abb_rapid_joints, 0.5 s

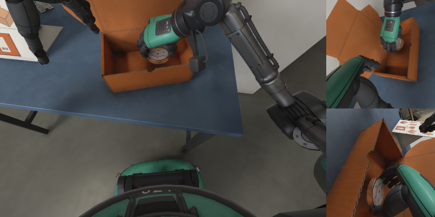R joints 56 30 -39 120 53 -81 -32, 517 -28 51, 42 -6 -91, 14 99 0, 62, tips 16 10 124, 22 88 126, 4 84 125, -12 81 122, -28 82 110. L joints 63 46 -18 138 70 -106 16, 428 155 173, 11 12 -99, -74 67 0, 96, tips 15 12 123, 21 -106 124, 4 -106 126, -13 -107 122, -27 -103 103. Torso joints 143. Base. Head -5 50. Camera 183 -7 356, 42 -6 -91, -8 -100 2
T_ROB_R: MoveAbsJ [55.9,30.3,-38.8,119.7,53.0,-80.6,-31.5], vmax, fine, tool0;
T_ROB_R: g_MoveTo 61.7;
T_ROB_R: Set_thumb [15.6,9.7,124.4];
T_ROB_R: Set_index [21.6,88.4,125.5];
T_ROB_R: Set_middle [3.8,84.4,125.2];
T_ROB_R: Set_ring [-12.4,80.5,121.8];
T_ROB_R: Set_little [-27.6,82.5,109.5];
T_ROB_L: MoveAbsJ [62.9,45.7,-17.7,137.6,70.2,-106.1,16.0], vmax, fine, tool0;
T_ROB_L: g_MoveTo 96.0;
T_ROB_L: Set_thumb [15.1,11.8,122.8];
T_ROB_L: Set_index [20.8,-105.6,124.3];
T_ROB_L: Set_middle [3.7,-106.3,125.5];
T_ROB_L: Set_ring [-12.8,-106.8,121.7];
T_ROB_L: Set_little [-27.4,-103.1,102.9];
Set_torso [143.1];
Set_base [0.0,0.0,0.0];
Set_head [-5.0,50.1];

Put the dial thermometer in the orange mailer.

T_ROB_R: MoveAbsJ [52.2,31.3,-40.3,118.4,50.7,-76.1,-33.5], vmax, fine, tool0;
T_ROB_R: g_MoveTo 47.5;
T_ROB_R: Set_thumb [15.5,16.7,124.4];
T_ROB_R: Set_index [20.6,83.4,125.5];
T_ROB_R: Set_middle [3.8,82.4,125.1];
T_ROB_R: Set_ring [-12.4,80.4,121.8];
T_ROB_R: Set_little [-27.8,82.5,109.5];
T_ROB_L: MoveAbsJ [62.9,45.7,-17.8,137.4,70.1,-106.0,15.8], vmax, fine, tool0;
T_ROB_L: Set_thumb [14.9,11.9,123.2];
T_ROB_L: Set_index [20.7,-105.0,124.4];
T_ROB_L: Set_middle [3.7,-106.2,125.4];
T_ROB_L: Set_ring [-12.7,-106.8,121.8];
T_ROB_L: Set_little [-27.7,-104.7,102.6];
Set_head [-4.9,50.1];
